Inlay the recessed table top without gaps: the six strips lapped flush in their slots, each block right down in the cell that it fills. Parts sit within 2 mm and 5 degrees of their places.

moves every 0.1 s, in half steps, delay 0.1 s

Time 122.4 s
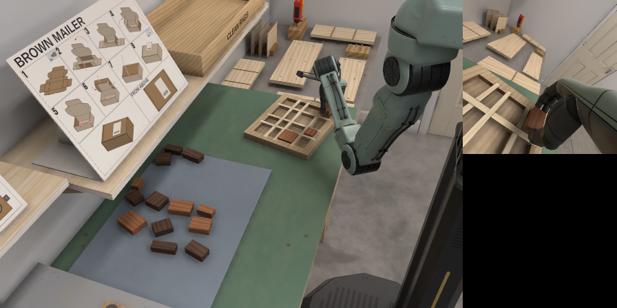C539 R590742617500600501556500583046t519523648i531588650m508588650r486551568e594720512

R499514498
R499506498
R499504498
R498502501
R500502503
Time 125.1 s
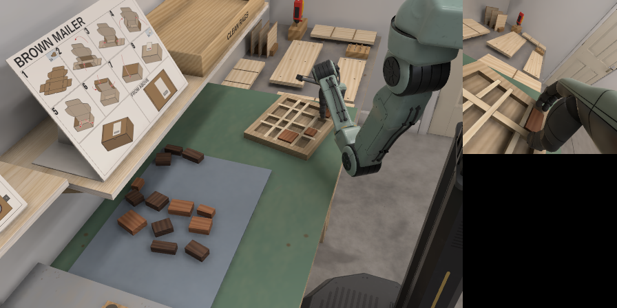C539 R590746617500600501556500583059t519517649i531595650m508595650r486549574e595720511

R485476493t500505500i500495500m500495500
R468478486t500504499m500498499
R448484479t501508499i500496499m500496499r500501498
R432494470497502500500t500500499i500499500m500499500r500500501
R420500464t500498501i500501500r500500501
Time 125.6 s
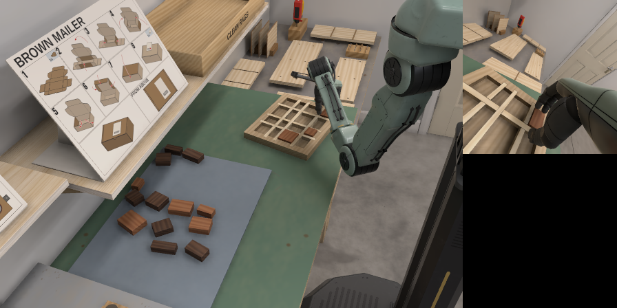C539 R585742615500600501556499583045t520524649i531588650m508589649r486548579e592720511

R410500461
R405500458t500499500
R404500456
R402500457
R402500457
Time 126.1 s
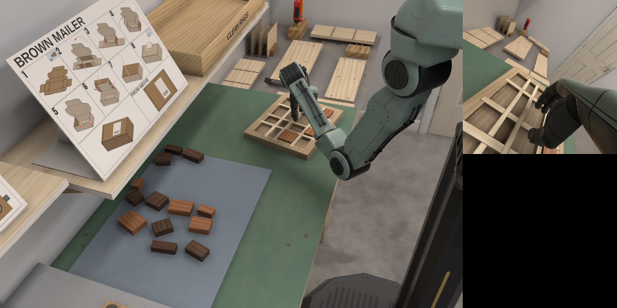C539 R559741603501600500557500582045t520524649i531589650m508588650r486548580e584720508

R402500457
R402500457498502501500
R404500459
R404500456
R404500456
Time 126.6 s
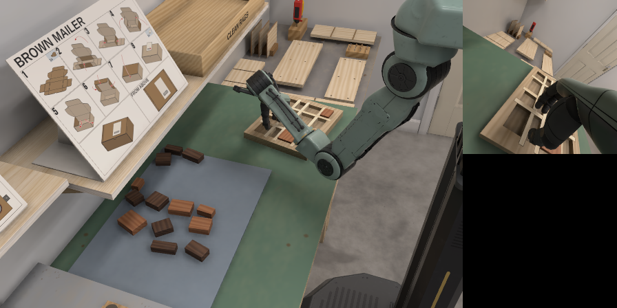C539 R532741592501600500558500581045t520524648i531589650m508588650r486548580e572717507

R404500459
R404500459
R402498457
R402498457
R404500459
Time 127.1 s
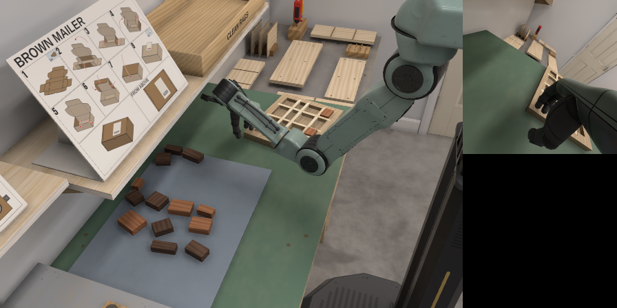C539 R505741580501600500558500581046t520524648i531589650m508588650r486548580e558711507

R405500458
R404498456
R405498458500502503500
R409500460
R421500466
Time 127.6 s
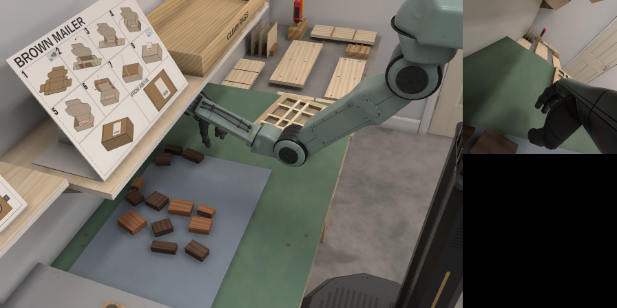C539 R478741568501600500559500581046t520524648i531589650m508588650r486548580e540700505

R436500472
R452504478
R468508486
R483508493500500500500
hold
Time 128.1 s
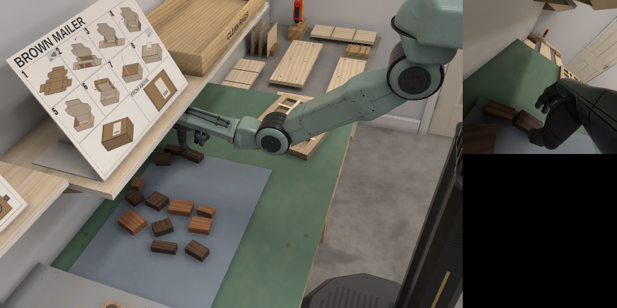C539 R462743561500600500559500581046t520524648i531589650m508588650r486548580e528688504

hold
hold
R502508503498494501500
R504518505500490500500
R504524502500494500500
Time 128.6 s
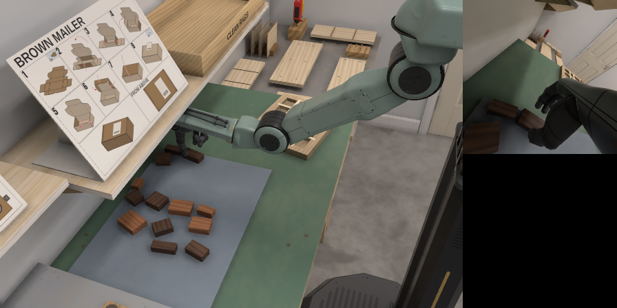C539 R461744561500600500558500582046t520524648i531589650m508588650r486548580e527688504

R500522500
R500518500
R500512500
R500506500
hold
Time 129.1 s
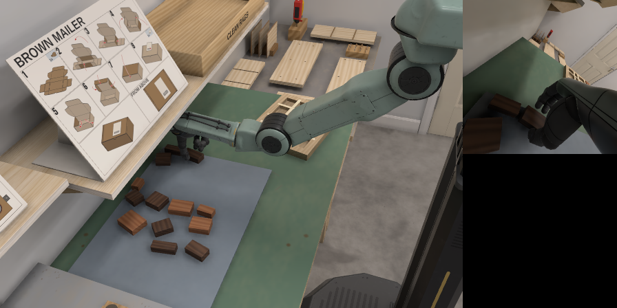C539 R461749561500600500555500583046t520524648i531589650m508588650r486548580e528689504

hold
Rt500501500i500498500m500499500
Rt500504500i500495500m500495500
Ri500495500
Rt500504500i500495500m500495500
Rt500503500i500495500m500495500
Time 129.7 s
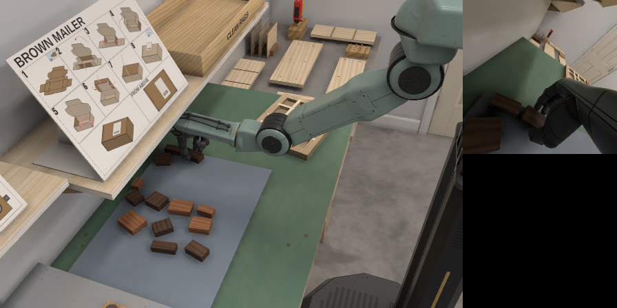C539 R461749561500600500555500583037t520527648i531584650m508584650r486548580e528689504

Rt500503500i500495500m500495500
Ri500498499m500499499
Rt501514497i499494498m500495498r500500497
Rt502525493i498490497m500490496r500500496
Rt502527492i498488497m500488496
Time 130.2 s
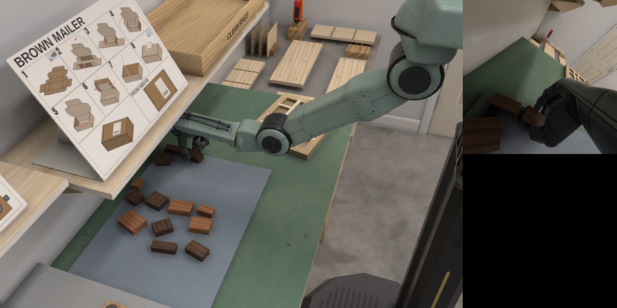C539 R461749561500600500555500583032t520529648i531581650m508581649r486549578e528689504

Rt502527492i498486496m499487495r500500497
Rr500500497
Rr500500497
Rr500501497
Rr500501497
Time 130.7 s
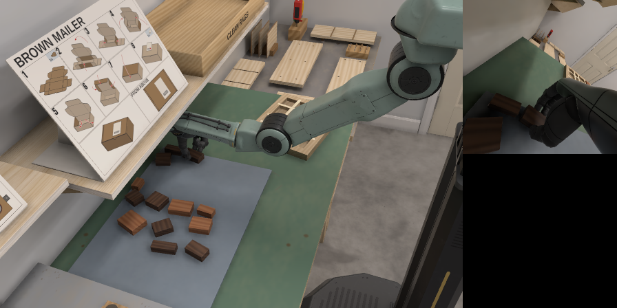C539 R461749561500600500555500583031t520530648i530581650m507581649r486549573e528689504

R500498500
R500486500r500501497
R501474502
R510462503500496500500
R522460506500492500500r500502499
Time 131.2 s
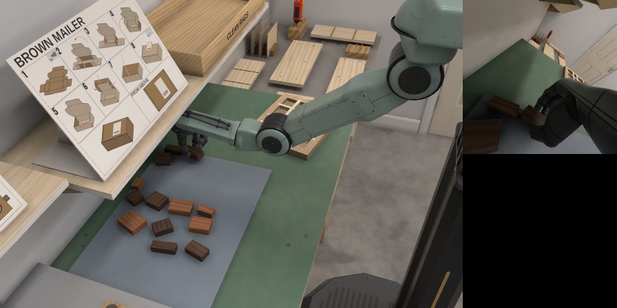C539 R462745562500600500555500583031t520530648i530581650m507581649r486550569e529690504

R539472513500484500500
R556488519500478500500
R566498524500476500500
R576500527500472500500
R583502529502468499500
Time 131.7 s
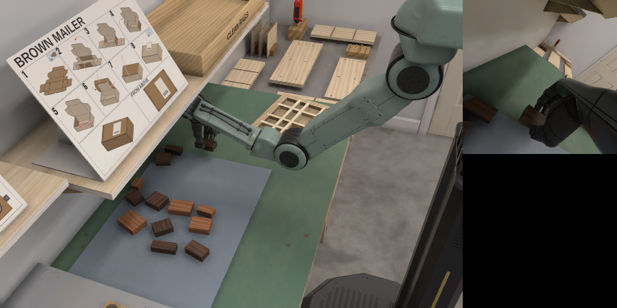C539 R475740566500600499539501592031t520530648i530581650m507581649r486552568e542702503

R591502530502466499500
R596500534500464500500
R599500535500464500500
R599500535500464500500
R599500535500462500500
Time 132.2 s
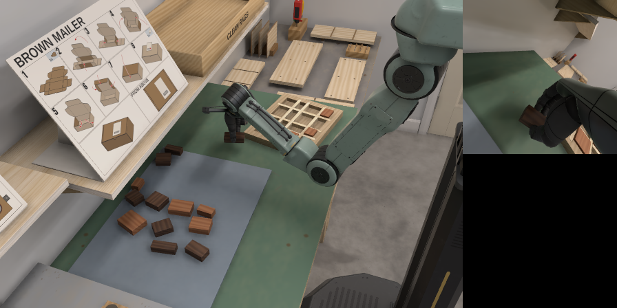C539 R501740575500600500506501600031t520530648i530581650m507581649r486552568e566717500

R599500535502462499500
R599502535502462499500
R598502533500462500500
R598500533500464500500
R599500535502464499500
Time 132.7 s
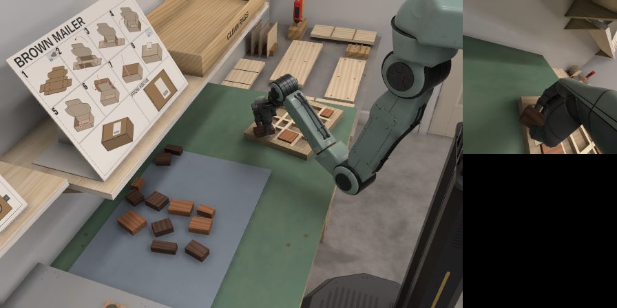C539 R528740584499600499469500595031t520530648i530581650m507581649r486552568e586723497

R598500533502464499500
R596500534500464500500
R596500534499464498500
R596500534500464497500
R595500532500464500500
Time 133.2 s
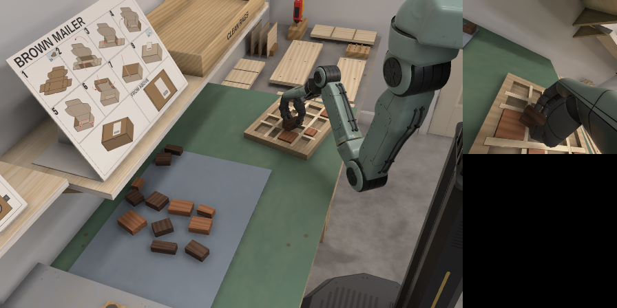C539 R555740593500600500438500578031t520530648i530581650m507581649r486552568e596724499

R589500532500466500500
R576502527499472498500
R562502522499478498500
R543506516500484497500
R527510510500490497500
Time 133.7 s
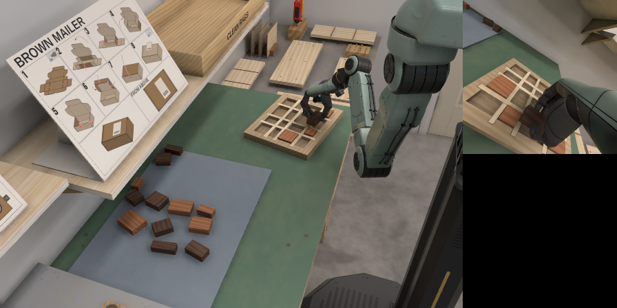C539 R577741601499600500419500559031t520530648i530581650m507581649r486552568e603721509

R514506505500494500500
R506502501500498500500
hold
R499500498t501526493m500487496
hold
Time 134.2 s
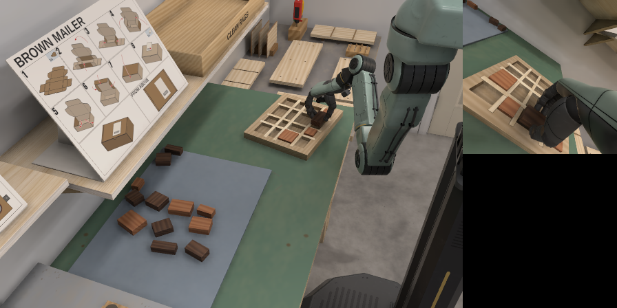C539 R579742601500600500417500555031t520530648i530581650m507581649r486552568e604721511

hold
R500508500500498500500
R497518500
R498516501
R500506503
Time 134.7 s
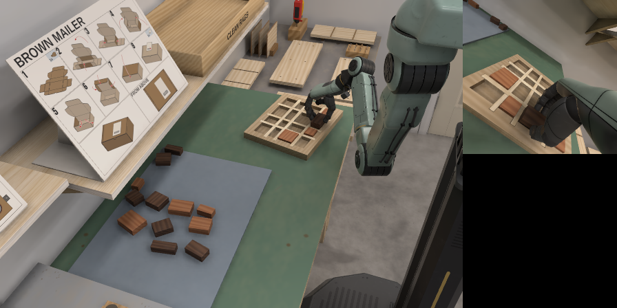C539 R579745601500600500416500555031t519530648i530580650m508581650r486552568e604721510

R501502502
R503502498
R502502496
R499500496
R498500497
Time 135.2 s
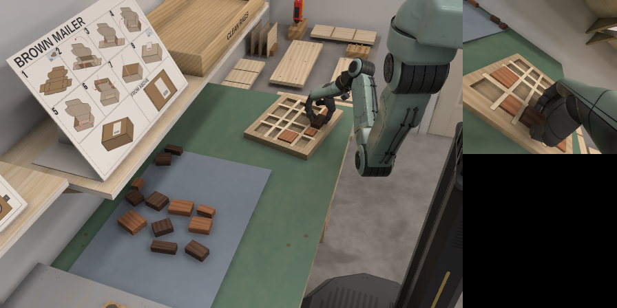C539 R579745601500600500416500555031t519530648i530580650m508581650r486552568e604721510

R497500500
R498502501
hold
R500504500
R500506500
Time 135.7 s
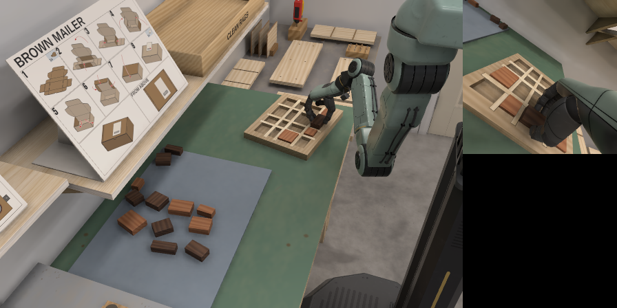C539 R579745601500600500416500555031t519530648i530580650m508580650r486552568e604721510

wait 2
R500500500
hold
Rt501521495i500490498m500490497
Rt500507499i500497500m500497499
Rt500499500i499500500m499500500
Ri499501500m500501500
hold
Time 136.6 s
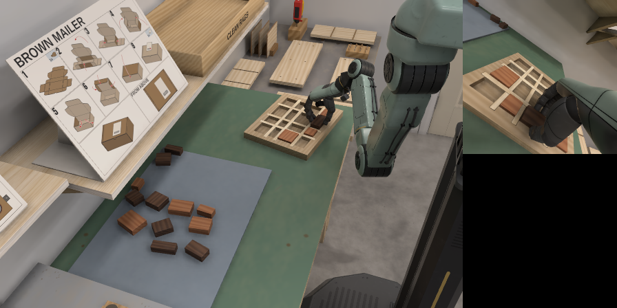C539 R579746601500600500416500555034t519528649i530581650m507581650r486552568e604721510

Rt500500499i500501500m500501500
Rt500498500i500503500m500503500
Rt500496500i500504500m500504500
Rt500497500m500504499r500498504
Rt500499500i501502500m500502500r500499506
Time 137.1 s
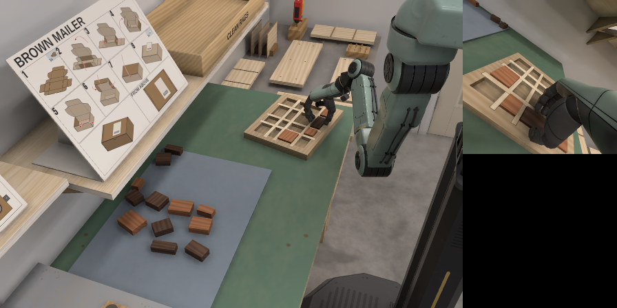C539 R579746601500600500416500555041t519525648i530585650m508586650r486552568e604721510

R500498500t500503500i501498500m500498500r500497511
R499488498m500499500
R492478496t501510499i500495499m500496499r500499503
R476476488500498500500t500502500i500499500m500499500r500500501
R458482479t500503500i500498500m500498500
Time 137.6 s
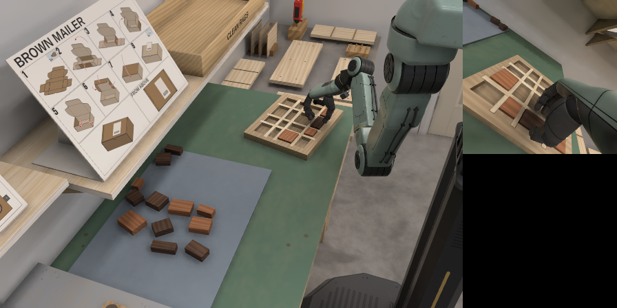C539 R578743601500600500416500555033t520531648i531582650m508584649r486549579e604721510

R439490470500498500500t500497500i500501500m500500501
R425496465500496500500t500498500i500501500
R414500459
R407500456498496501500
R403500454
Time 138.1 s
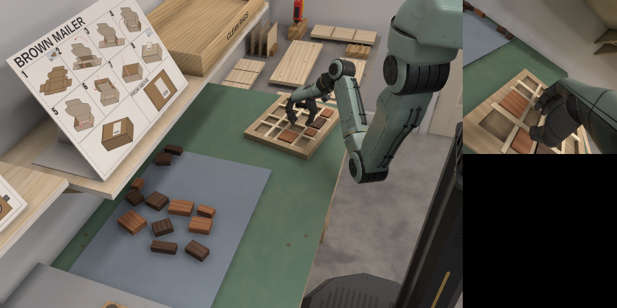C539 R558741592501600500415500552035t520529648i531583650m508584650r486549579e599723505

R403500454501496502500
R403500454501494502500
R404500453
R404500453500496503500
R403500454500494503500
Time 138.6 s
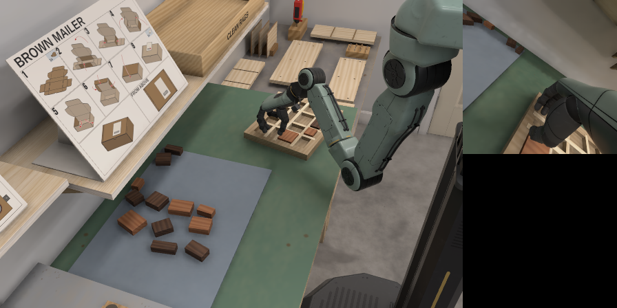C539 R531741579501600500413501549035t520529648i531583650m508584650r486549579e593724500

R403500454
R403500454500496500500
R403500454500496500500
R403498454500496503500
R404500453500494503500
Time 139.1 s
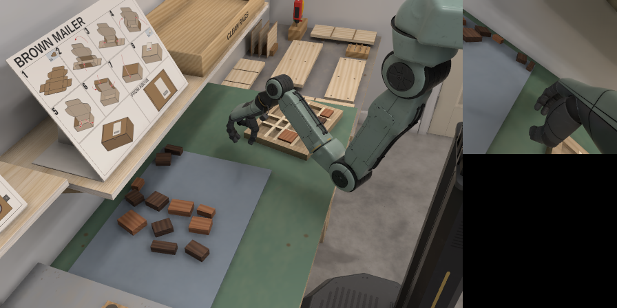C539 R504741566501600500411501545035t520529648i531583650m508584650r486549580e584722499

R403498454
R403500454501496502500
R403500454501496502500
R403498454500496503500
R403498454500496503500
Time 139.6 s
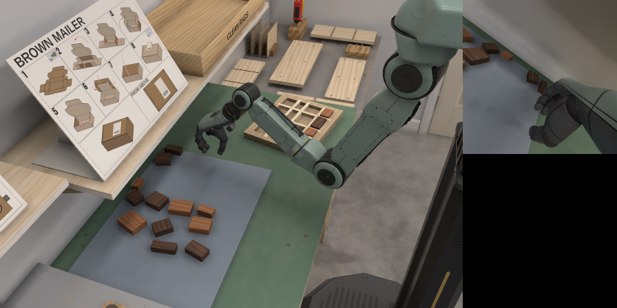C539 R477742553501600500409501542035t520529648i531583650m508584650r486549580e571719500

R404500456501496502500
R403500454501494502500
R403498454
R404498456500496503500
R404500456500496503500
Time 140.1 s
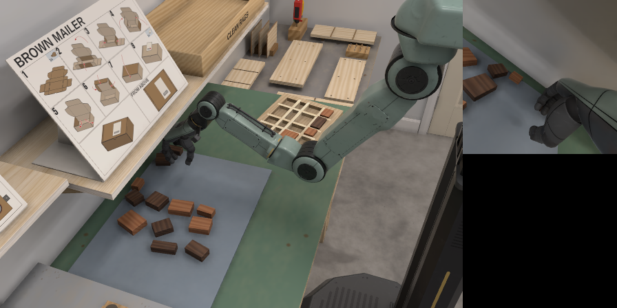C539 R450741541501600500408501538035t520529648i531583650m508584650r486549580e555712500

R404500456500496503500
R408498458501496502500
R413498462501496502500
R428500468
R442502475500498503500
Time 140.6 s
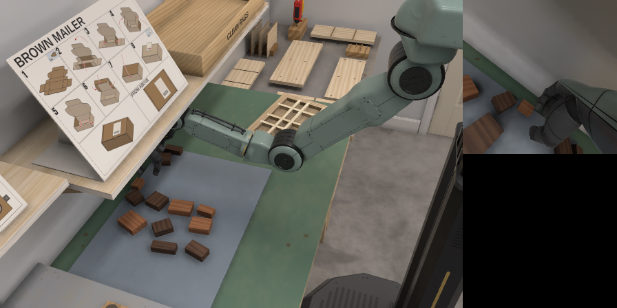C539 R427741530501600500406501535035t520529648i531583650m508584650r486549580e537700498

R461506484500498503500
R476508490
R489508498
hold
hold
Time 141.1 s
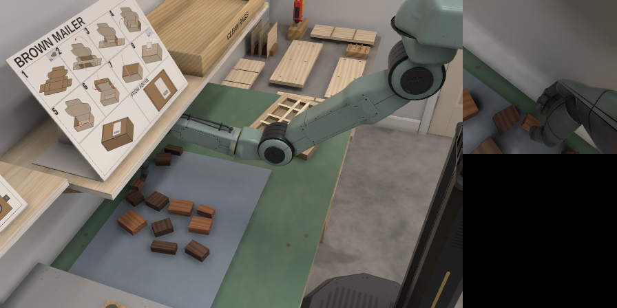C539 R416743525500600500406500533035t520529648i531583650m508584650r486549580e529693497

hold
hold
hold
R501516502
R501530502500498500500
R500530500
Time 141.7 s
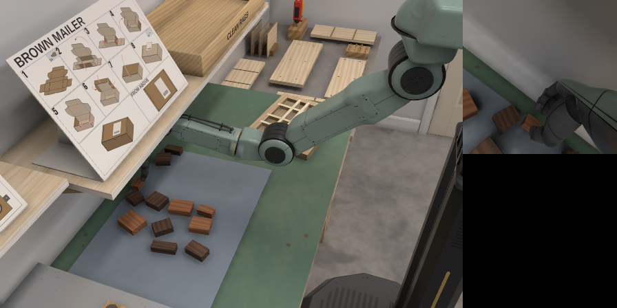C539 R417744526500600500406500533035t520529648i531583650m508584650r486549580e529693497

R500520500
R500510500
hold
hold
Rt500500501i500498500m500497499
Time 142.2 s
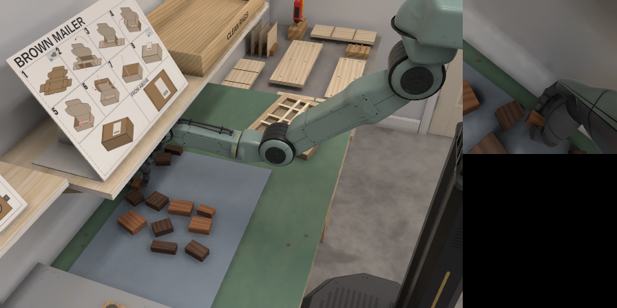C539 R417749526500600500405500533035t520529648i531583650m508584650r486549580e530693497

Rt500504500i500495500m500494499
Ri500495500
Rt500505500i500495500m500496500
Rt500504500i500495500m500496500
Rt500500501i500495500m500496500
Rt500504499i499498499m500499499
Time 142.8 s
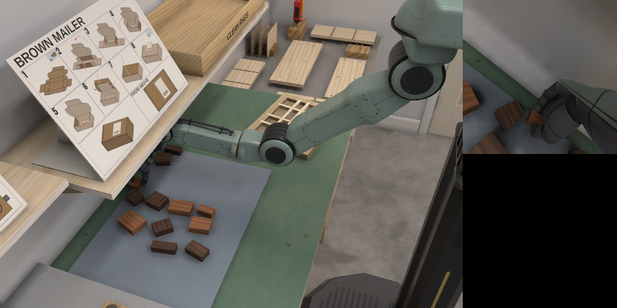C539 R417749526500600500405500533025t520533649i531577650m508577650r486549580e530693497

Rt501516496i499494498m500495498r500500497
Rt503527491i498490496m500491496
Rt503527491i498487496m500489495r500500496
Rt503527491i498486496m499487495r500500497
Rr500500497
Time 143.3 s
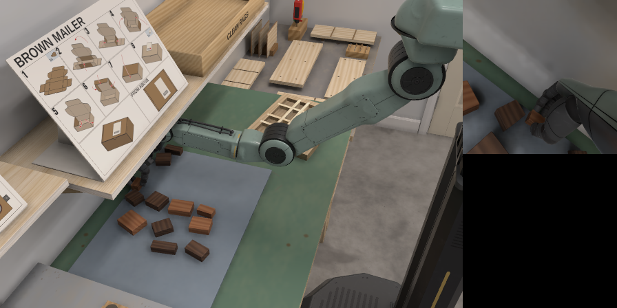C539 R417749526500600500405500533021t520536648i530576650m508576649r486549576e530693497

Rr500500497
Rr500501497
Rr500501497
R500498500
R500488500r500501497
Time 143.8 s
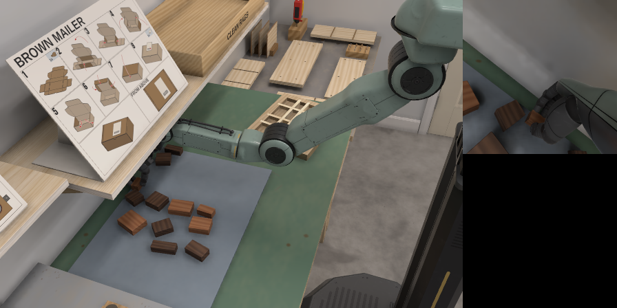C539 R417749526500600500405500533021t520535648i530576650m508576649r486550571e530693497

R503474500
R508462504
R518460512500502500500r500501499
R542472527
R565488539499504498500
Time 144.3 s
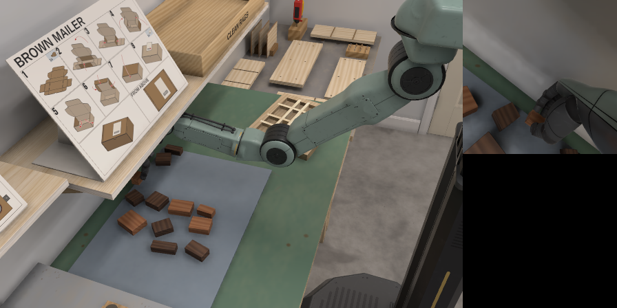C539 R419742527499600500406499533021t519535648i530576650m508576649r486551568e531695497

R581496547499506498500
R589500554
R593502556499504498500
R593502556499506498500
R593502556500506497500
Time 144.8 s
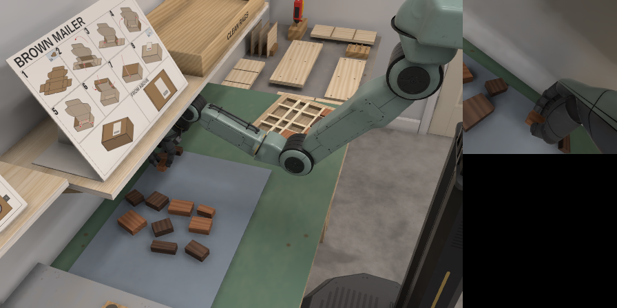C539 R440740540499600500407499537021t519535648i530576650m508576649r486551568e547707501

R593502556500506497500
R593502556499506498500
R593502556499506498500
R593502556500506497500
R593502556500506497500
